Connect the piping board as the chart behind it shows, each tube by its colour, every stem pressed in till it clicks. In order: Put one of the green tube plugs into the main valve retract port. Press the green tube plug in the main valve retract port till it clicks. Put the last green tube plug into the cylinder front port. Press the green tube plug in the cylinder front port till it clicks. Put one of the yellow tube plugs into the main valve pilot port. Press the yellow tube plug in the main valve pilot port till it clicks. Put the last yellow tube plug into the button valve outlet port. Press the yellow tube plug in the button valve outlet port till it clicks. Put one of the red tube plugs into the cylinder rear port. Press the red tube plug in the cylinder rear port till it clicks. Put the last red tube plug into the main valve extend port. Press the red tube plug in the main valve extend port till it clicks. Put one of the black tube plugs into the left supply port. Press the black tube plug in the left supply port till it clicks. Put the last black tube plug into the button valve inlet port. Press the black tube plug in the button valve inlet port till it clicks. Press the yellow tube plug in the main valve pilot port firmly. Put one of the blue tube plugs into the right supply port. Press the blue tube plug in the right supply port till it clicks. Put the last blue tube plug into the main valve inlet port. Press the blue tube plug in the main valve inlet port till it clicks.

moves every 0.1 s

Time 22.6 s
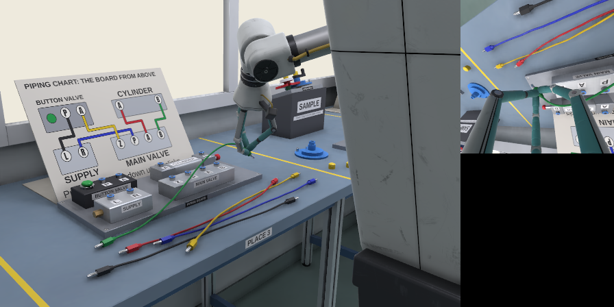C517 R510572501495589546401491507000t500498694i509502698m491502698e597486439

R494492498501516520500
R493492498501515520500
R493493498501515520500
R492493498500515520500
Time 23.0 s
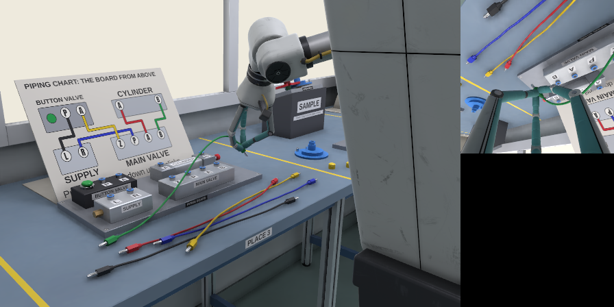C517 R507570501483586549408468525000t500498694i509502698m491502698e603487437

R492493498500515520500
R491493498500515519500
R491494498500515519500
R491495498500515520500
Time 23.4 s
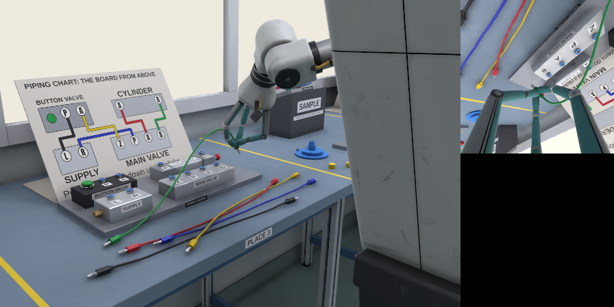C517 R503568501474581552423450540000t500498694i509502698m491502698e607489435

R491495498501515520500
R490496497501515520500
R489496497501515520500e504507497
R487498497500515519500
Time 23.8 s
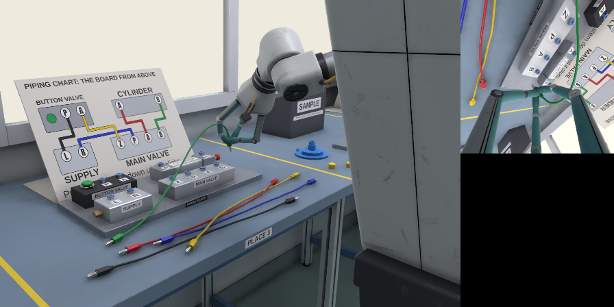C517 R500567502466574558445434552000t500498694i509502698m491502698e609492434

R483501498500514518500
R480505498500512516500
R482510498501508511500
R487513498
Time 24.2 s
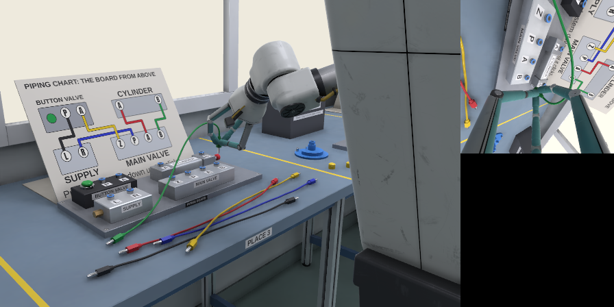C517 R493569502462568563464427558000t500498694i509502698m491502698e607496434

R493510498
hold
R499501499
hold
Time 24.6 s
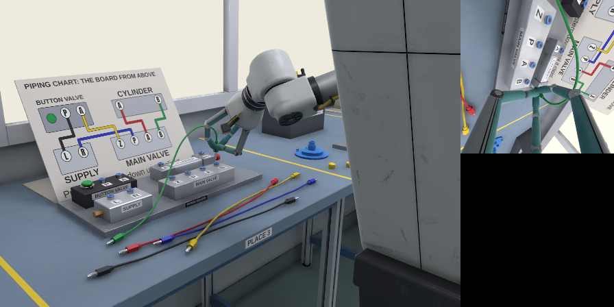C517 R492571502462567563465426557000t500498694i509502698m491502698e605498434

hold
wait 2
R500500498501500499500
R500502497502500497500
R500504497503500495500
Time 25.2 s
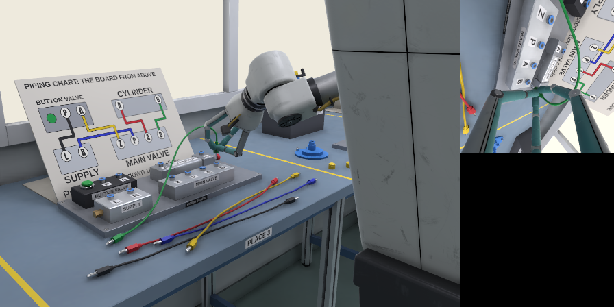C517 R492572502462567564464426557000t500498694i509502698m491502698e605499435

R500505497503500495500
R500505498
R500505498
R500505498
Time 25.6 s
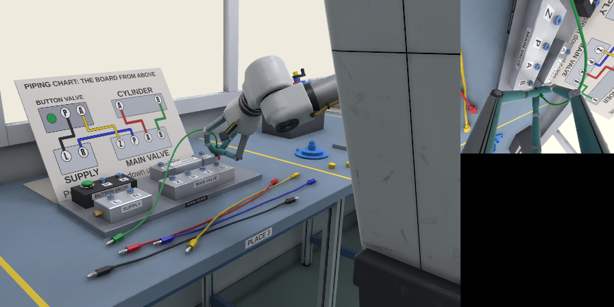C517 R493574501465567565461426555000t500498694i509502698m491502698e603500435

R500506498
R500506498
R500506498
R501505498
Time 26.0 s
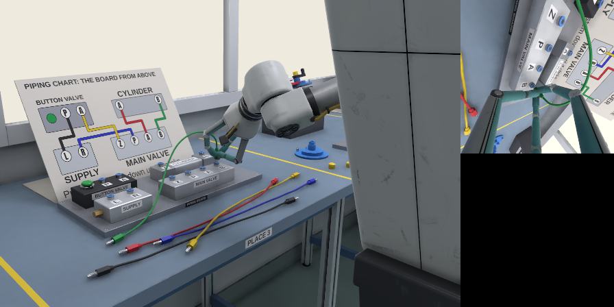C517 R492576501465567566461426555000t500499694i509502698m491502698e603501435

R501505498
R501506498500500500500
hold
Rt500509497
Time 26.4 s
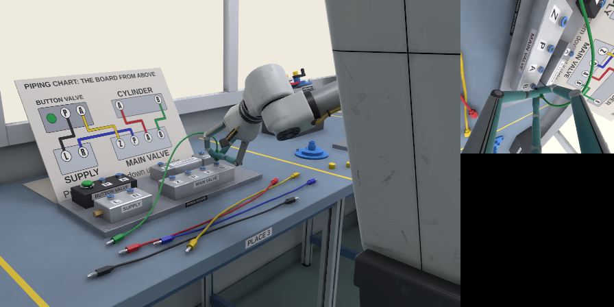C517 R493577501465566566461425554000t500500694i509503698m491502698e603502435

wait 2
Rm526488487
hold
Rt500508497i475487488m525488488
R501500498t500503500i482491492m519492492
R501499499499501499500t500493503i494499498m506499498
R500496500494501497500t500486505i504504501m497504501
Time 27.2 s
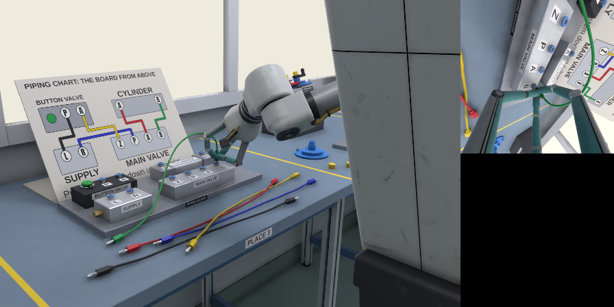C517 R493577501466567566461426555003t500496696i509504698m491503698e603502435

R499493502489501495500t500486505i505505502m495505502
R497490503485501493500m495505502
R496489503483501493500m497502501e483480510
R496490503482501492500
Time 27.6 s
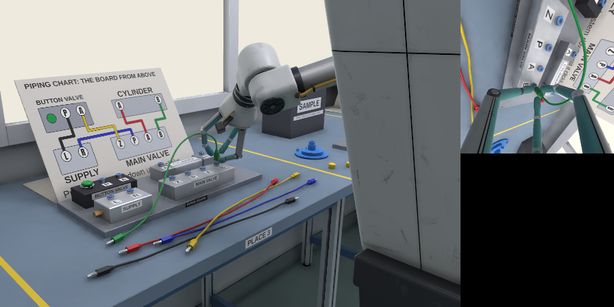C517 R493576502471578556457437565019t500485700i514508700m486508700e599497437

R497490504482501492500
R496490503482500492500i500500499m501500499
R496491502483500493500
R497493501488500495500
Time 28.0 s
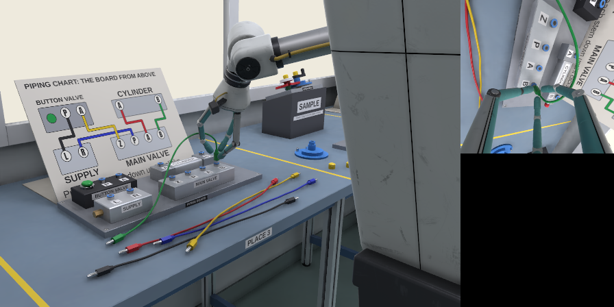C517 R492574503478590539453456576018t500485700i513508699m487508699e591492440

R498495499
hold
hold
hold
Rt500504499i499499500m501499500
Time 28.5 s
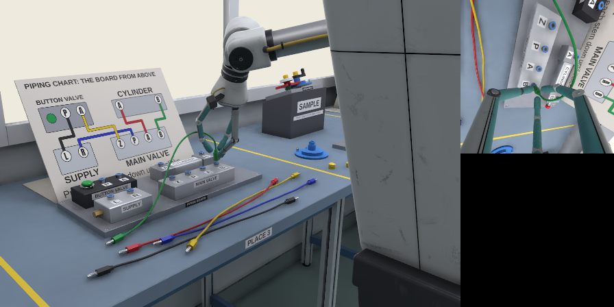C517 R492574502480592534452461579018t500485700i513508699m487508699e589491441

Rt500506499i497498500m503498500
Rt500506500
Rt500504500i497498500m503498500
Rt500504500i497498500m503498500
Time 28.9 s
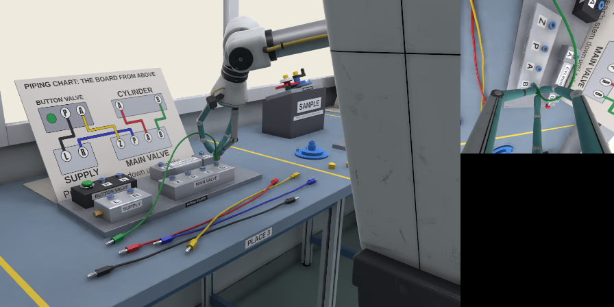C517 R492574502481592534452461579009t500491699i510506699m490506699e589491441

Rt500505500i497498500m503498500
R500500499i496498500m504498500
R500503499t500503499i496498499m504498499
R500506499t500506497i492495496m509495496
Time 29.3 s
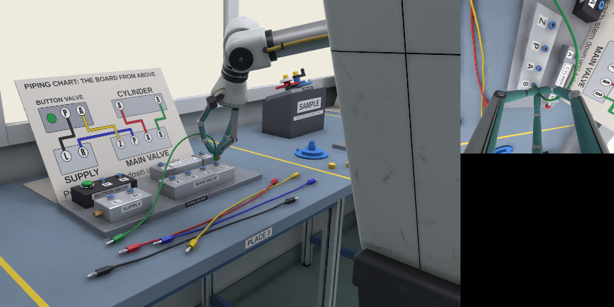C517 R492574502481592534452461579003t500495700i508504700m492505700e589491441

R500508498
R500509498m508496497
R500511499499500500500i492496497m508495497
R500512499t500505498m509494497
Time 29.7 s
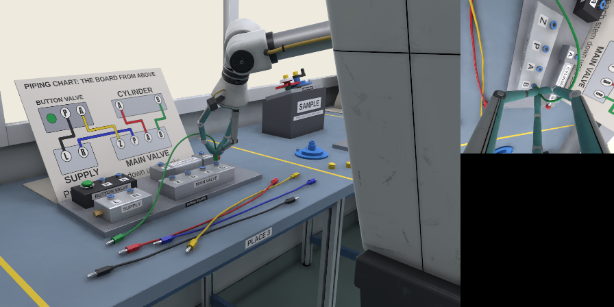C517 R492574502480592534453460579002t500497698i508505698m492505698e589491441

R500513499t500506498i490494497m510493497
R500514498t500506498i489493496m512492496
R500514498499500499500t500507497i487492495m513491495
R501515498t500508497i486491495m514491495
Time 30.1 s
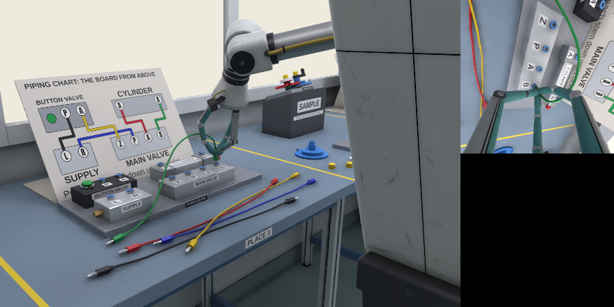C517 R492575502480592535453460578002t500498698i508505698m492506698e589492441

Rt500509497i485490494m516490494
Rt500510497i483489494m517489494
R501515498t500511496i482489493m518488493
R501516498499500499500t500511495i481488492m520487492
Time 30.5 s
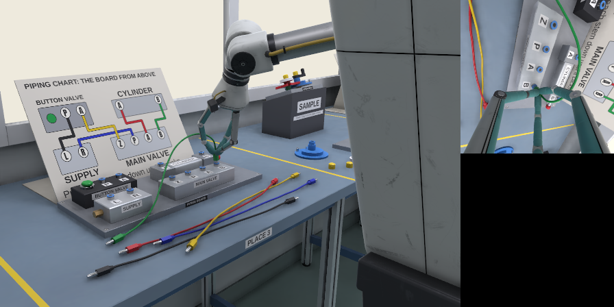C517 R492575502479591535453459578001t500499697i508506698m492506698e589492441

R502516498
hold
hold
R501513499499500498500
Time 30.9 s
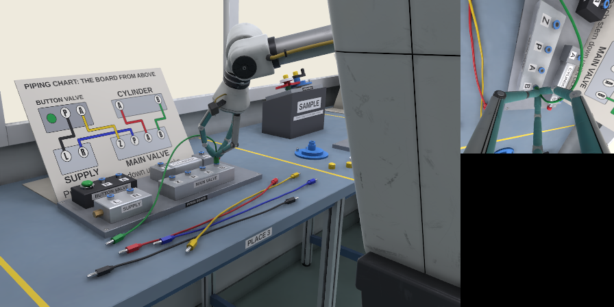C517 R492576502480591535453459578000t500500696i508505698m492506698e589492440

R501511498
R501512498
R501513498
R501514498
R501515498
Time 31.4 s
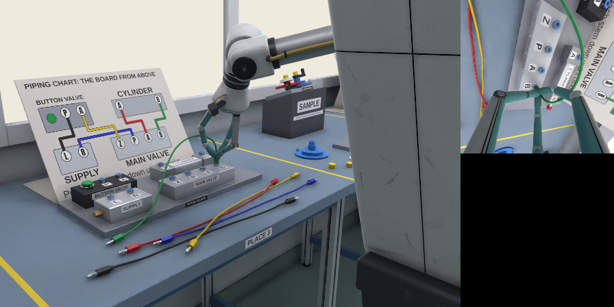C517 R492576502480591536453459578000t500500696i508506698m492506698e589493440

R501515498499501498500
hold
hold
hold
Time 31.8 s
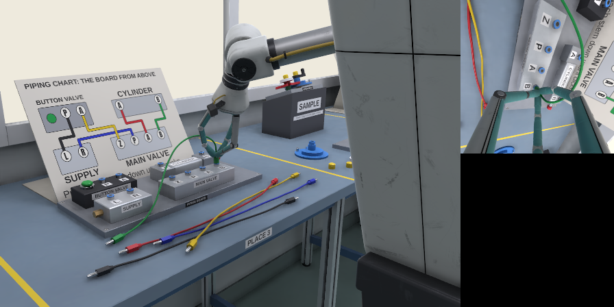C517 R492576502480591537453458578000t500500696i508506698m492506698e589493440

R500497500
R501494499t500503499i487491495m513491495
R502490498t500490502i499498499m501498499
R503486494t500483503i507504501m492504501
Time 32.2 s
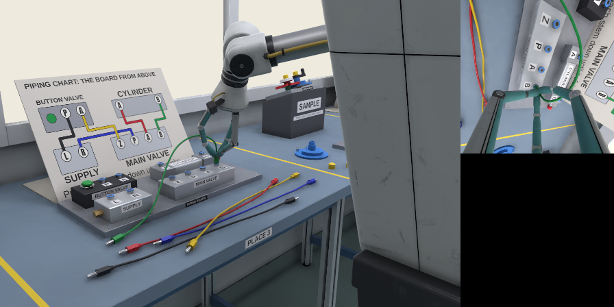C517 R492576502482592535452460579000t500498697i508504699m492503698e589492441

R504479487t500483503i509506501m491506501
R503473478i508506501
R498470464499500500500i503502500
R492471452497502501500
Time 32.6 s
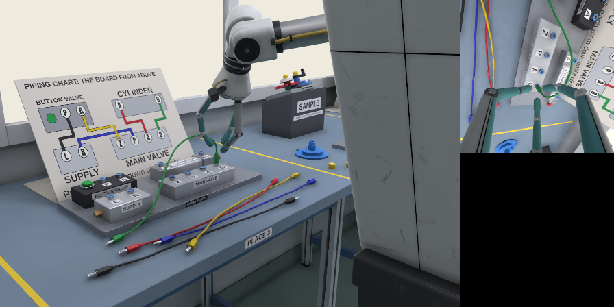C517 R493567494481592535453460579025t500481700i517510699m484509699e593490440

R485477446490507503500e500491501
R481485448482512506500
R479491454476517508500
R479497458473519509500
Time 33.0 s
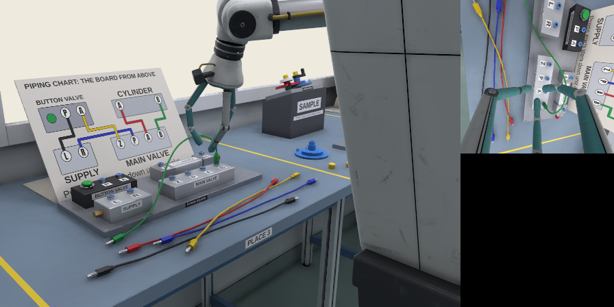C517 R488563478479595522465471589025t500481700i517510699m483509699e592487441

R479501461472519509500
R480504463472519509500
R479506464472519509500
R478508465472519510500
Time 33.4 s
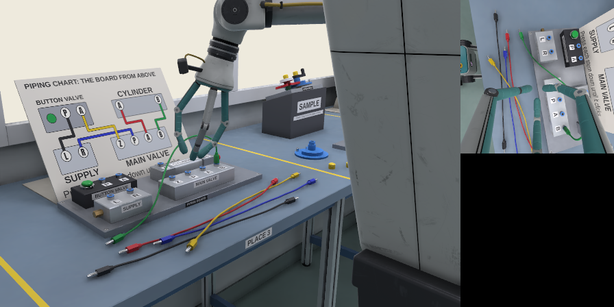C517 R479564463470595494491503600025t500481700i517510699m483509699e589489441

R478510465472519510500e498511499
R479512466472520510500e501512498
R479514466472520510500
R479516466472520510500
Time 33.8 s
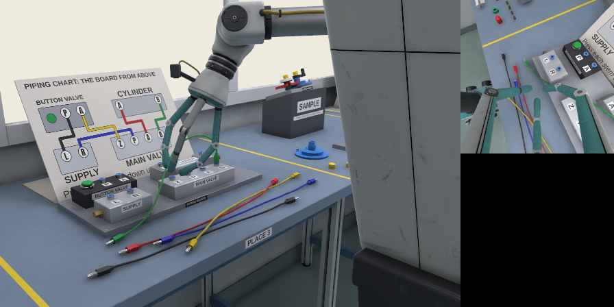C517 R472567451457587475509532594025t500481700i517510699m483509699e589493440

R478520466472519509500
R477522466474518509500
R477524468479514507500
R479523472486510505500
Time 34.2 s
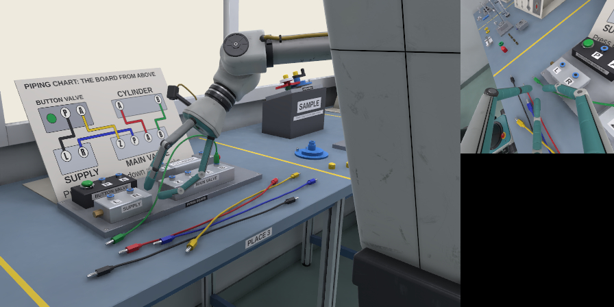C517 R462575438442571460523561576025t500481700i517510699m483509699e590501439

R483521478
R487518483497503502500
R492512490
hold
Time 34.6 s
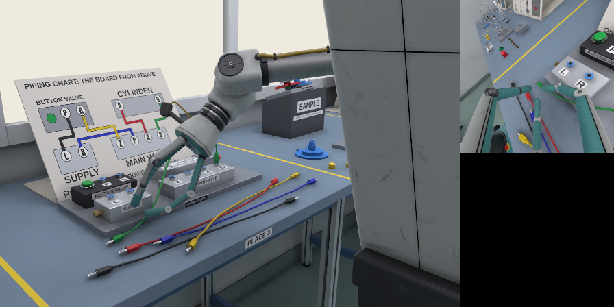C517 R458581433439568459524565572025t500481700i517510699m483509699e587506438

hold
hold
hold
R494505495500502498500
R488511491500505495500e488500502
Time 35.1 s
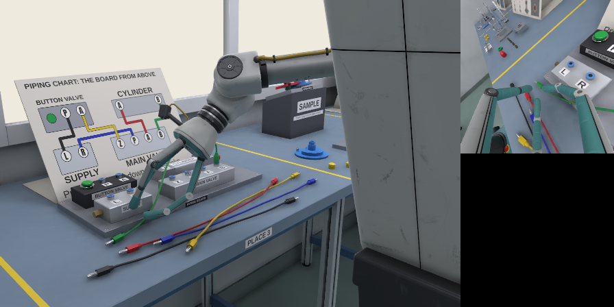C517 R457582433439568460526565571025t500481700i517510699m483509699e587506438

R482517488500507494500
R480518487500507494500
R482517488500505495500
R485515490500504497500
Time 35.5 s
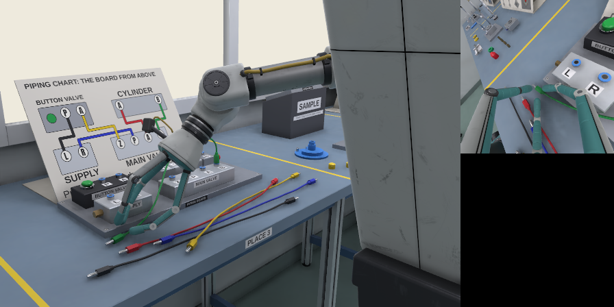C517 R451588429441572464535563569025t500481700i517510699m483509699e580508438

R489512492
R492510493t500503500i498499500m502499500
R495506495t500503499i497498499m504498499
R498504497t500509497i489494496m512494496
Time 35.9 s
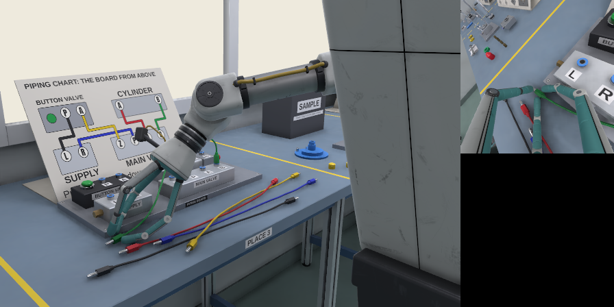C517 R448592428441572464537563568019t500484699i514508699m487508699e577510438

R500503498t500504500i497498500m503499500
R500502498i499499502m500500502
Rt500501499i496498499m504498499
Rt500511495i484492493m515492493
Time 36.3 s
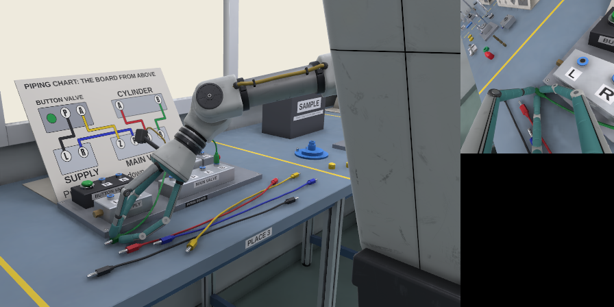C517 R448593428441572465537563568009t500489697i511504698m491504698e577510438

Rt500512495i482491492m517491492
Rt500513495i478490490m522489490
R500499499t500511495i477490489m524489488
Rm524489489
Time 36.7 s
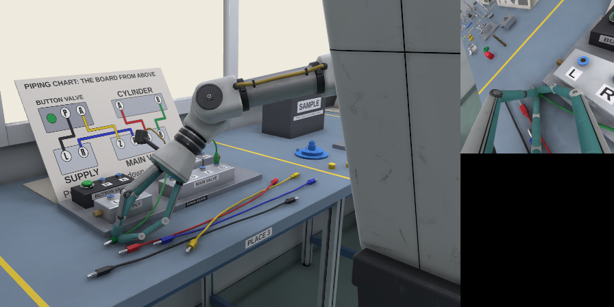C517 R448593428441572465537563568001t500497694i509501697m492502697e577510438

hold
hold
Rt500509497
hold
hold
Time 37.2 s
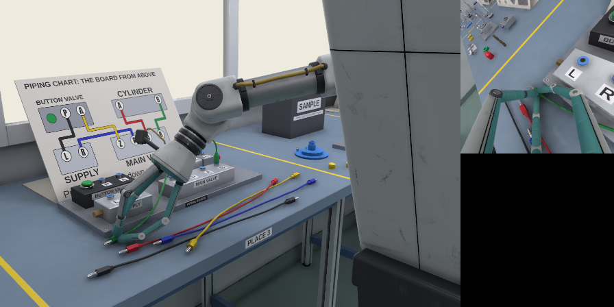C517 R448593428441572465537563568001t500497694i509501697m492502697e577510438

hold
R501489503
R503478509501500499500
R507468522505499498500
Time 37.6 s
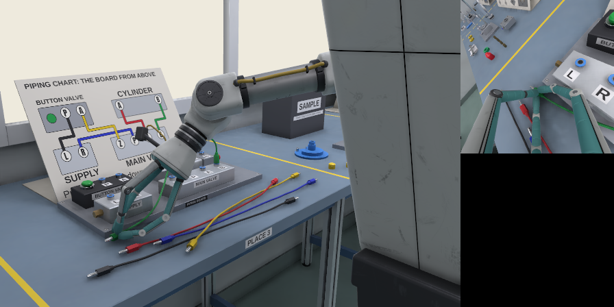C517 R448590429441573465537563568001t500497694i509501697m492502697e577509438

R511465532509497496500
R512468538514495494500e501473508
R512472538518493492500
R511477537520493491500
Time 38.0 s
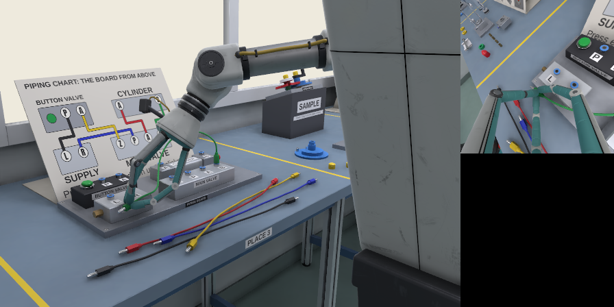C517 R452581441447580472536551578001t500497694i509501697m492502697e578501440

R511480535522493490500
R511483535522493490500
R511484534522493490500
R511485535522493490500
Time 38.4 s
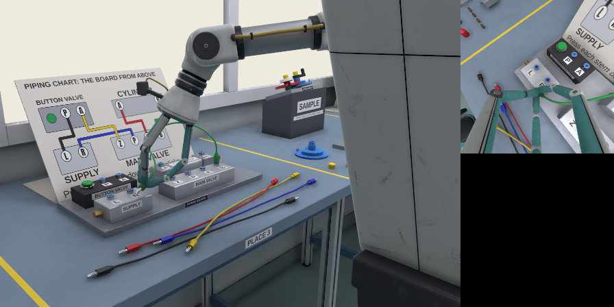C517 R457576455458590490533526591001t500497694i509501697m492502697e576495442

R511487535522493490500
R511488535522493490500
R512489535522492490500e493487502
R512489535522492491500
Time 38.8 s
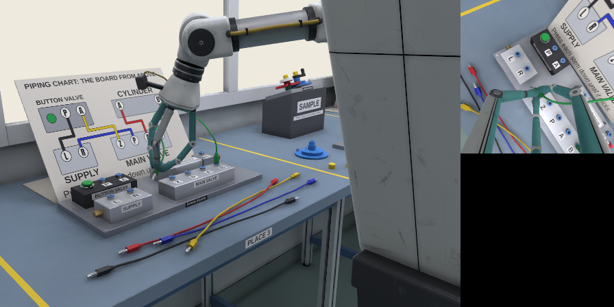C517 R462572469469594510527499596001t500497694i509501697m492502697e573491443

R512490535522493491500
R512492535522493491500
R512493536522493490500
R512494536523493490500
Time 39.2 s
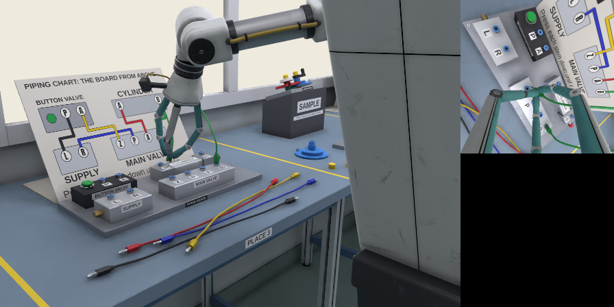C517 R466570483477592531517472595001t500497694i509501697m492502697e572488443

R512494536523493490500
R512495535522493491500e499500500
R513496535522492491500
R513497537522492491500
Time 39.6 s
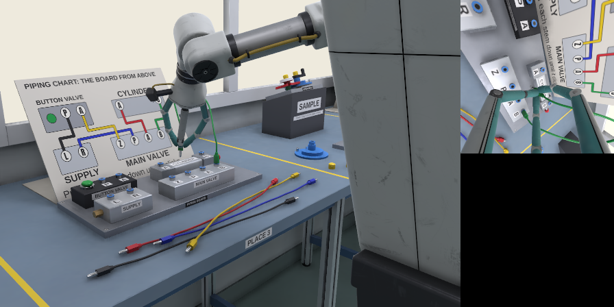C517 R470568495483585550506451587001t500497694i509501697m492502697e571488443

R514499538522493491500
R515501543521493491500
R517503547519494492500e501507499
R516505545513496494500
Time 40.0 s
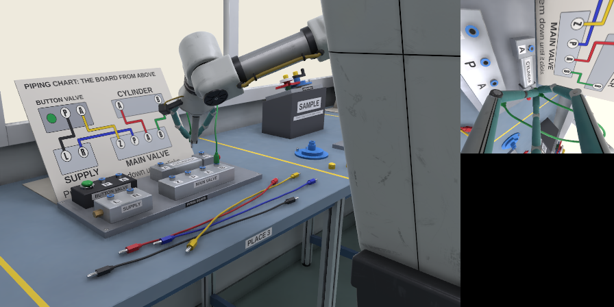C517 R476567513486571569491429570001t500497694i509501697m492502697e572491443

R514507539508497497500
R510509528
R507511518
R504507509
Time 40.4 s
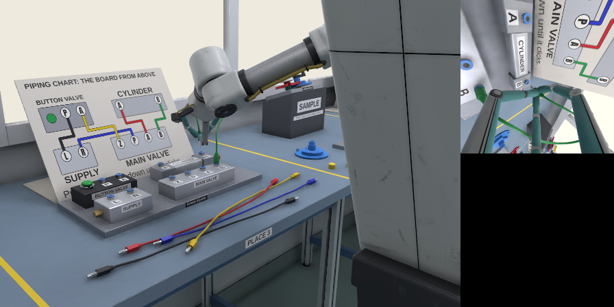C517 R480571524486566573488425565001t500497694i509501697m492502697e572493442

R502503503501500500500
hold
hold
hold
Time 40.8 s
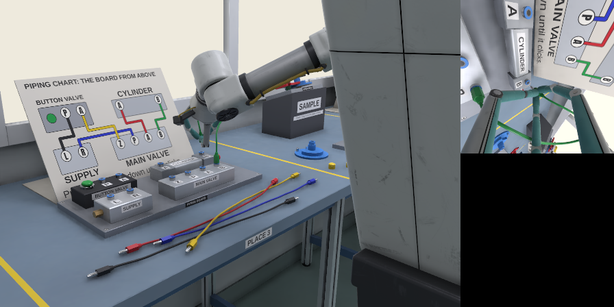C517 R481572525486566574488425565001t500497694i509501697m492502697e572493442

Rt500512496i474489489m526488488
hold
hold
hold
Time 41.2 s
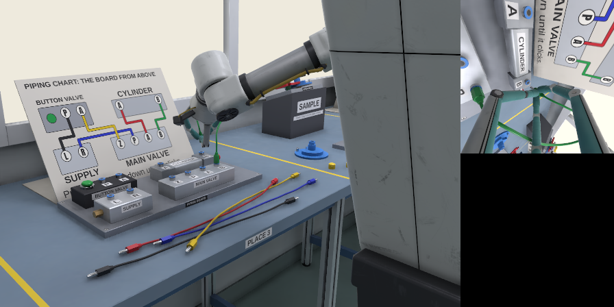C517 R481572525486566574488425565000t500498694i509501698m492502698e572493442

Rt500512496i473488487m527487487
R500498498500500501500
R501497498499500508500
R502497497499500514500
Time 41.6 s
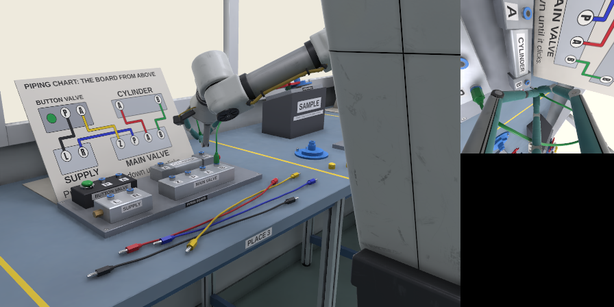C517 R480572525486566574488425565000t500498695i509501698m492503698e573494442

R503497498499500513500
R502497498500500508500
R500498498
hold
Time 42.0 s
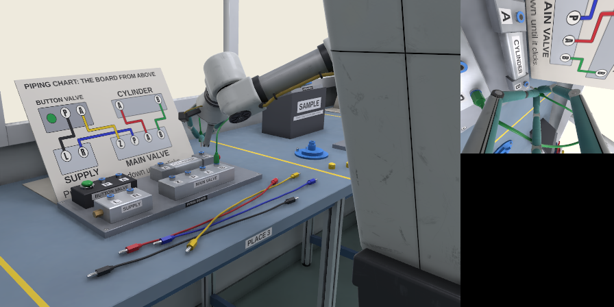C517 R481571525478564573498425566000t500498695i509502698m492503698e578495442

hold
hold
R500501499500500501500
R500503499499500502500
R501505499
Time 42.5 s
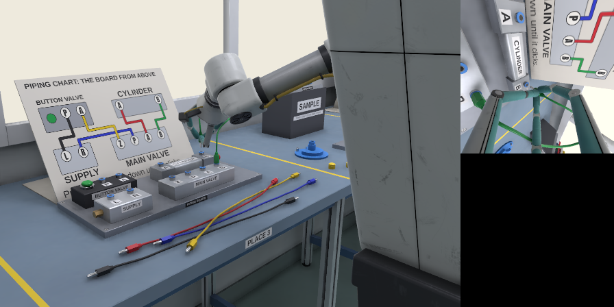C517 R480572525477564573499425566000t500498695i509502698m492503698e578495441

R501505499499500502500
R501506498
R500505498
R500505498e497501500
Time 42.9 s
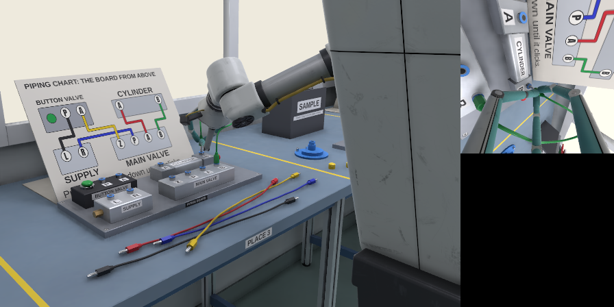C517 R481574525476565572500425567000t500498695i509502698m492503698e579497441

R500505498
R500505498
R500505497
R500505497
